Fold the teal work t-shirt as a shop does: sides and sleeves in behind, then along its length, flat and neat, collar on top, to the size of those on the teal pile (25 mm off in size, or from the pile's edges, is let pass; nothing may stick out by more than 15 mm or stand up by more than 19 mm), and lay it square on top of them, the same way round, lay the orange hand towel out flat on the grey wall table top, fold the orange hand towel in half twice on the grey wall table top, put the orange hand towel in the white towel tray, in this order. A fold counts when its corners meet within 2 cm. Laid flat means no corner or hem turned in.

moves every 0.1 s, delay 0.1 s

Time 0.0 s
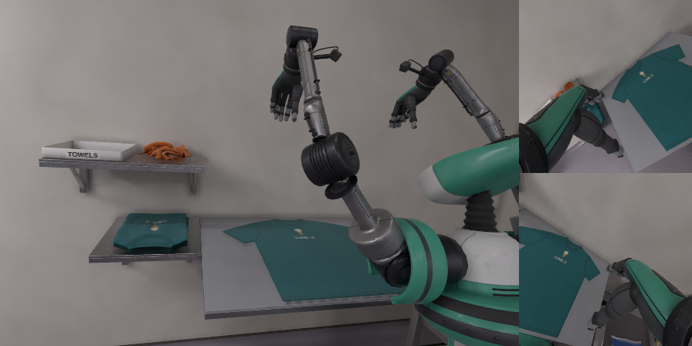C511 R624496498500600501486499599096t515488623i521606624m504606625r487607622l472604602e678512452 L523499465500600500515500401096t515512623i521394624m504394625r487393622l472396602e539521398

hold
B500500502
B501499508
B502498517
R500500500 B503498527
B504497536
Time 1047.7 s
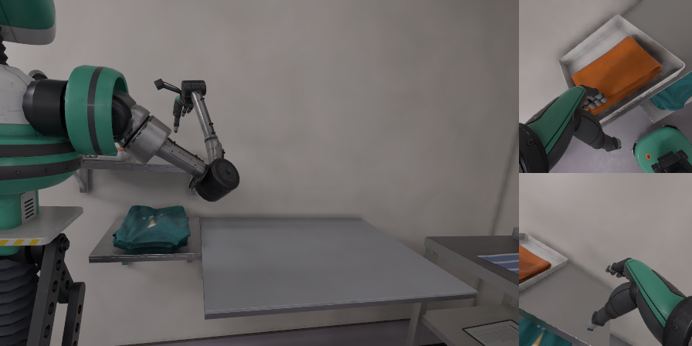C511 R421510524470585544475448582096t515488623i521604625m504606626r487607622l471605602e475546437 L326540503519595473516470406080t515501625i521406625m504406625r487405621l472404607e262517439

L501501497
L501502497
L501503497
L500504498
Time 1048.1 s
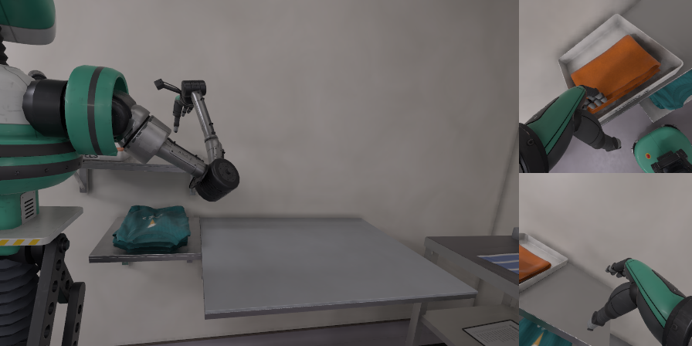C511 R421510524470585544475448582096t515488623i521604625m504606626r487607622l471605602e475546437 L326541502519595473516470406080t515501625i521406625m504406625r487405621l472404607e261517439

L500504499
L500504500
L500504500
L500504500
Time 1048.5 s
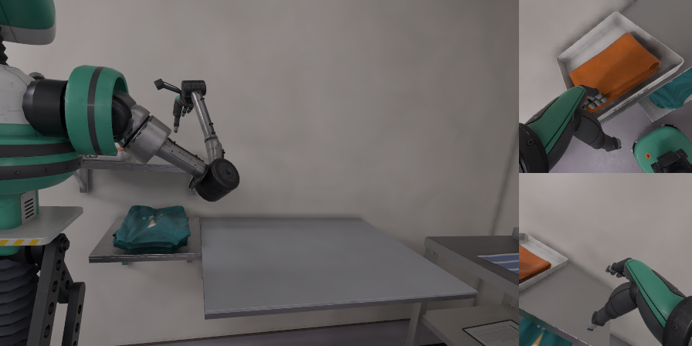C511 R421510524470585544475448582096t515488623i521604625m504606626r487607622l471605602e475546437 L326542502519595473516470406080t515501625i521406625m504406625r487405621l472404607e261518438

L500504500
L500505500
L499505500
L500499500r501500500
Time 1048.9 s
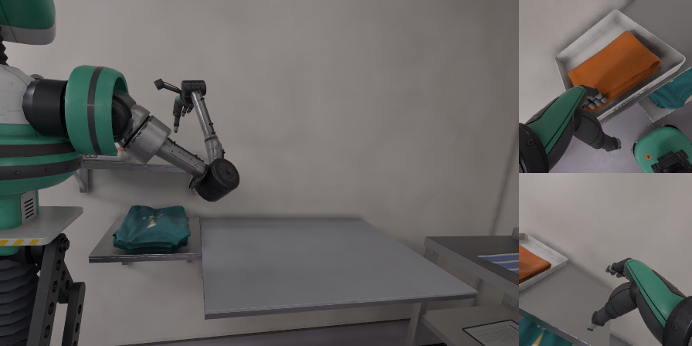C511 R421510524470585544475448582096t515488623i521604625m504606626r487607622l471605602e475546437 L326544502518595474516471406080t515501625i521406625m504406625r487405621l472404607e261519438

Lm500499501
L500499500i499499500
hold
hold
hold
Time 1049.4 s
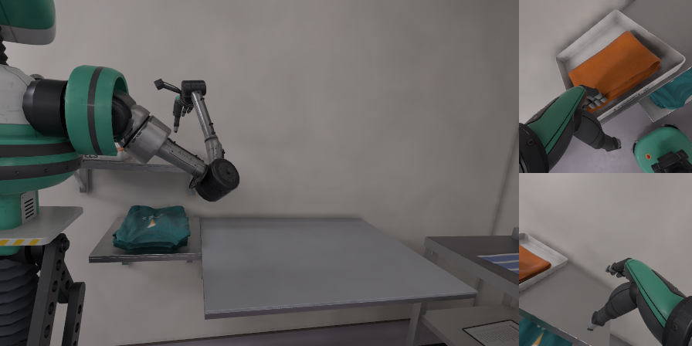C511 R421510524470585544475448582096t515488623i521604625m504606626r487607622l471605602e475546437 L326544502518595474516471406080t515501625i521405626m504406626r488405621l472404607e261519438

hold
L500499500500500500500r500499501
L500497500
L500494500
L499492500r499500500
L499492503
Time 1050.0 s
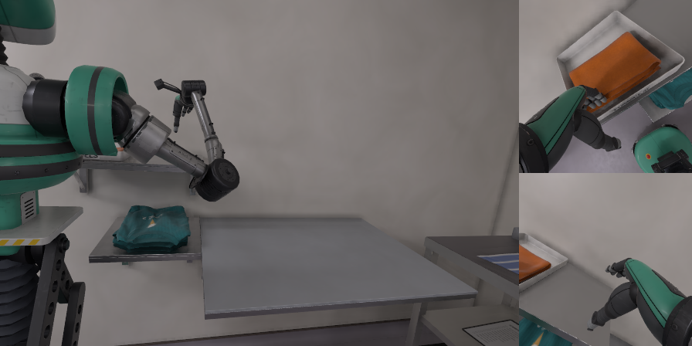C511 R421510524470585544475448582096t515488623i521604625m504606626r487607622l471605602e475546437 L326543502518595474516471406080t515501625i521405626m504405626r488405622l472404607e261518438

L499494506r500501499
L499497508
L498500508
L498502506
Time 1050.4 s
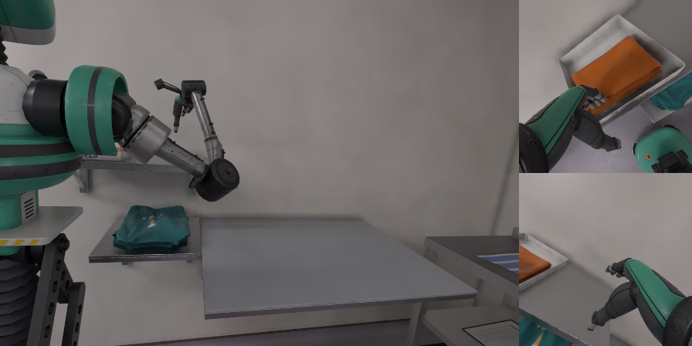C511 R421510524470585544475448582096t515488623i521604625m504606626r487607622l471605602e475546437 L326540504518595473516470406081t515501625i521405626m504405626r488406622l472404607e262517439

L499502504
hold
hold
L500500500m500500499
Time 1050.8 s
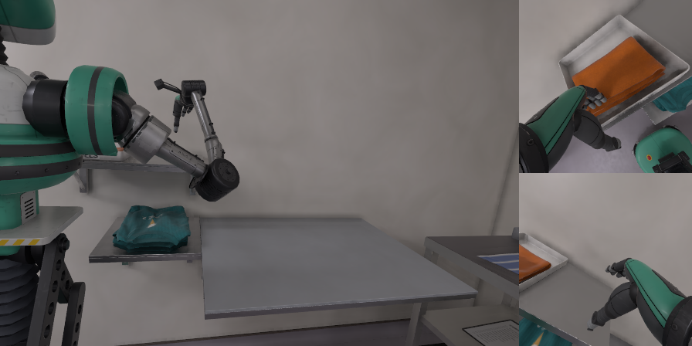C511 R421510524470585544475448582096t515488623i521604625m504606626r487607622l471605602e475546437 L325541506518595474516471406080t515501625i521405626m504405626r488406621l472404607e263517440

hold
Lm500500499
L500501500
L500502500
L500503500m500500501
L499503500m500499501
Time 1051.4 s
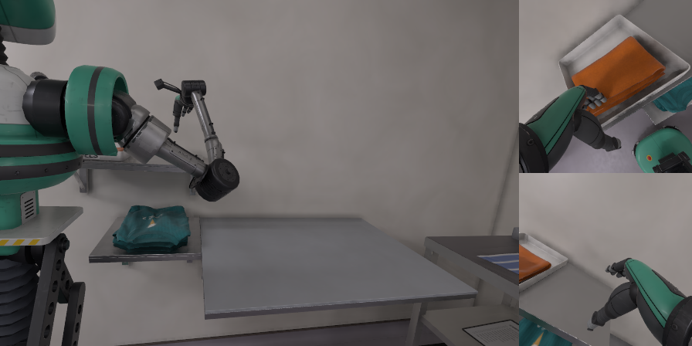C511 R421510524470585544475448582096t515488623i521604625m504606626r487607622l471605602e475546437 L325541506518595474516471406080t515501625i521405626m504406625r488406621l472404607e263518440

L499503500
L500503500
L500503500500500501500
L500503500i501500500
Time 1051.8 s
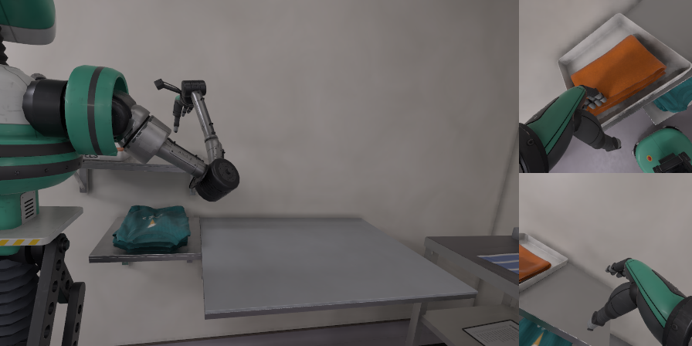C511 R421510524470585544475448582096t515488623i521604625m504606626r487607622l471605602e475546437 L325543506518595474516471406080t515501625i521405626m504406626r488406621l472404607e262518440

L500503500
L500504500i501501500r500499500
L500500500
hold
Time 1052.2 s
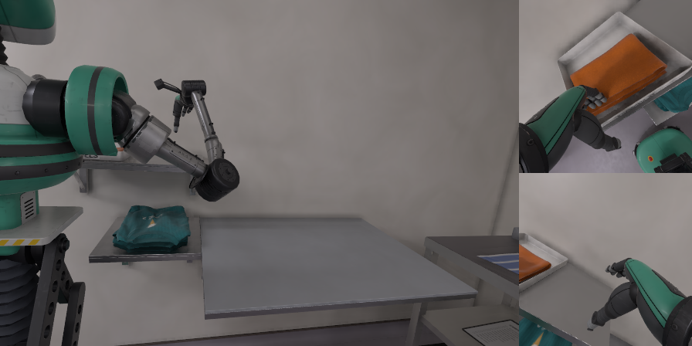C511 R421510524470585544475448582096t515488623i521604625m504606626r487607622l471605602e475546437 L325544506518595474516471406080t515501625i521406625m504406626r488406621l472404607e262519440

Lm499499500
Lm499499499
Lr499499501
Li499500500
hold
Lm500499500
hold
L500500498r500500499
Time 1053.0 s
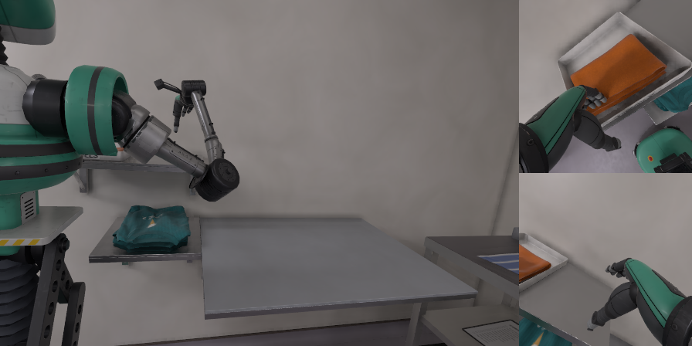C511 R421510524470585544475448582096t515488623i521604625m504606626r487607622l471605602e475546437 L325543506518595474516471406080t515501625i521406625m503406625r487405622l472404607e263518440

L500500497500499500500
L501500496m501499501
L501500495500499500500i500501500
L502500494500499499500
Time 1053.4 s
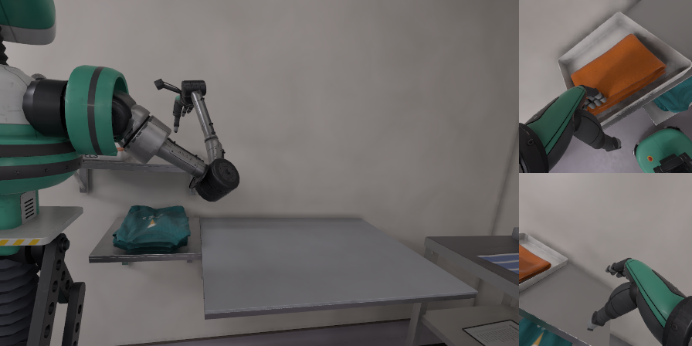C511 R421510524470585544475448582096t515488623i521604625m504606626r487607622l471605602e475546437 L325543505518595474517471406081t515501625i521405625m504405625r487405621l472404607e262519439

L502500495i501501500
L501500495499499500500m500501500
L501500496499499500500
L501500496500499500500i500499500m500502500
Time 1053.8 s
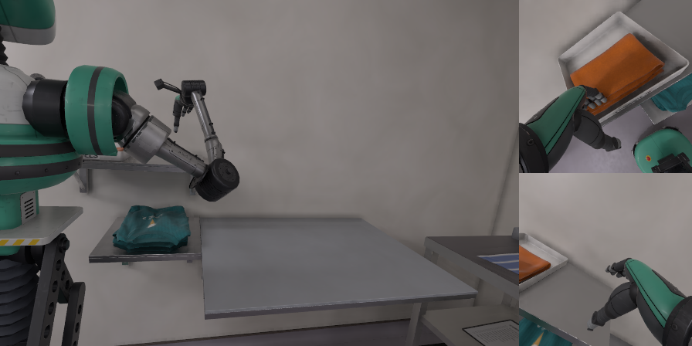C511 R421510524470585544475448582096t515488623i521604625m504606626r487607622l471605602e475546437 L326543503519595475518471406081t515501625i521406625m504404626r487405621l472404607e262519439

L501500497500499500500r501500500
hold
hold
Lm499501500
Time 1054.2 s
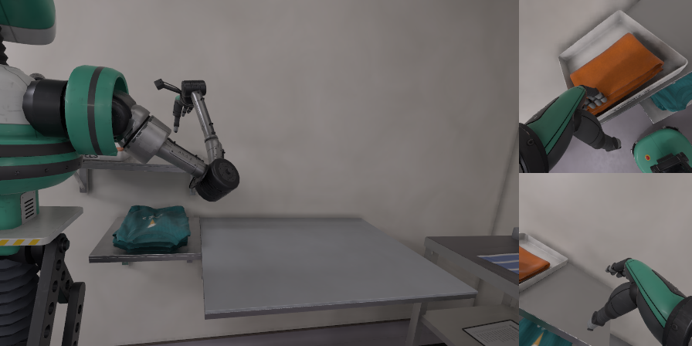C511 R421510524470585544475448582096t515488623i521604625m504606626r487607622l471605602e475546437 L326543502519595475519471406080t515501625i521406625m504405625r488405621l472404607e261519438

hold
Lm499502500
Lr499501501
L500499500
L500498500
L500497499
hold
L500499498m500499500
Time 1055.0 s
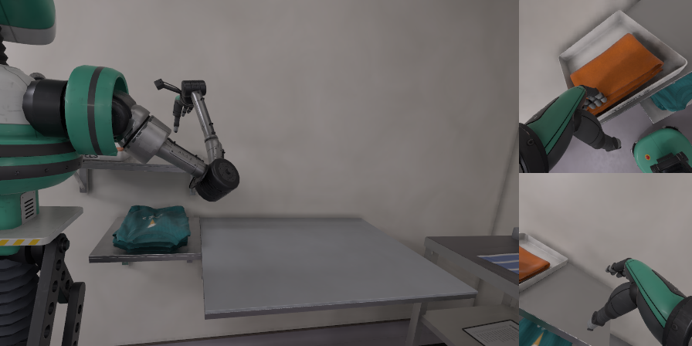C511 R421510524470585544475448582096t515488623i521604625m504606626r487607622l471605602e475546437 L326542502519595475519471406080t515501625i521406625m503407625r487406622l472404607e261519439

L500499497r500500499
hold
L501500498
L501502499r500499500
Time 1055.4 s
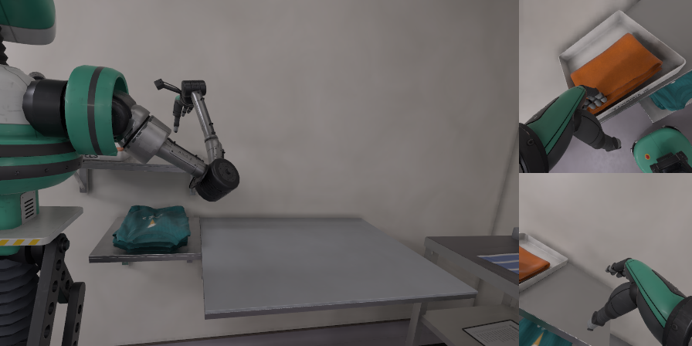C511 R421510524470585544475448582096t515488623i521604625m504606626r487607622l471605602e475546437 L326542501519595475520471406080t515501625i521406625m503406625r487406621l472404607e261519438

L500503500
L500503500
L500503500
L500503500m501500500
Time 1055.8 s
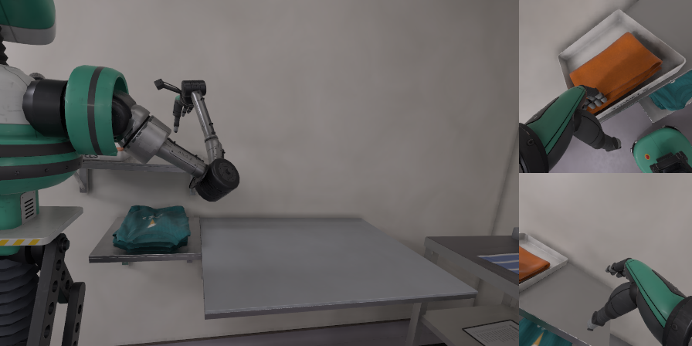C511 R421510524470585544475448582096t515488623i521604625m504606626r487607622l471605602e475546437 L327543501519595475519471406080t515501625i521406625m503406625r487405621l472404607e261519438

L500503500
L500503500
L500499500
hold
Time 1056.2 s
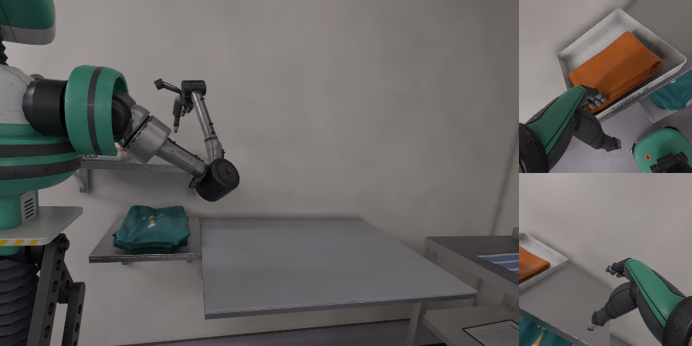C511 R421510524470585544475448582096t515488623i521604625m504606626r487607622l471605602e475546437 L327544501519595475520471406080t515501625i521406625m504406625r487405621l472404607e261520438

hold
Lr501500500
Lm500499500
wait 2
Lr500499500
L500500499
L500500498r499499500
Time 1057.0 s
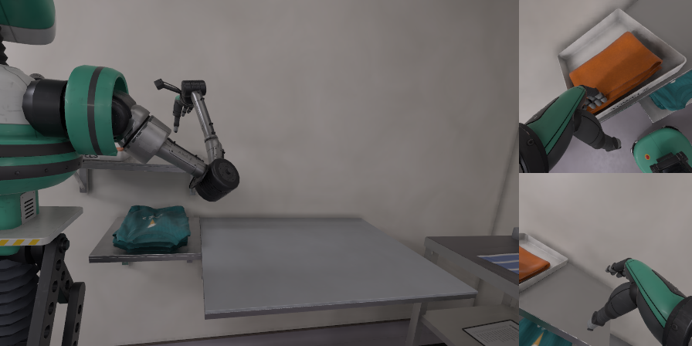C511 R421510524470585544475448582096t515488623i521604625m504606626r487607622l471605602e475546437 L327543501519595475520471406080t515501625i521406625m504406625r488405621l472404607e261519438

L500501497
L501501497
L501500496
L501500496r500501500
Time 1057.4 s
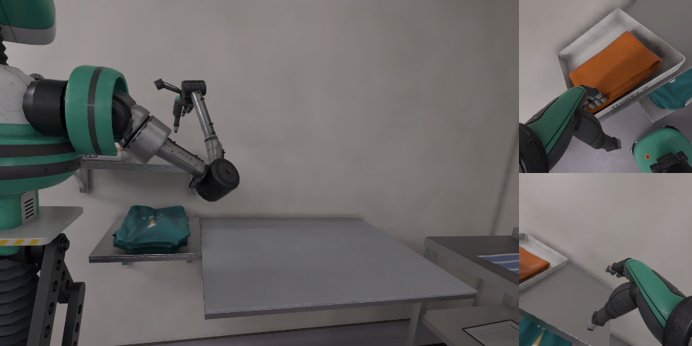C511 R421510524470585544475448582096t515488623i521604625m504606626r487607622l471605602e475546437 L327544500519595475519471406081t515501625i521405625m504405625r487404621l472404607e261520438

L500500496m500501500
L500501497
L500500498
hold
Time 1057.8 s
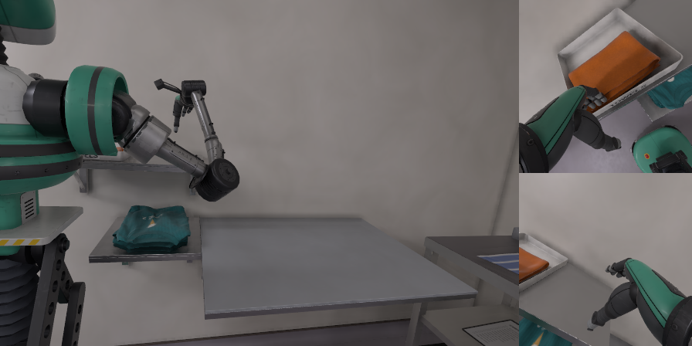C511 R421510524470585544475448582096t515488623i521604625m504606626r487607622l471605602e475546437 L327544499519595475520471406081t515501625i521405625m504405625r487405621l472404607e260520437

L500500499m500501500
Lr500501501
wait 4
L501500499i499501500m500501501
L501500497r500500499
hold
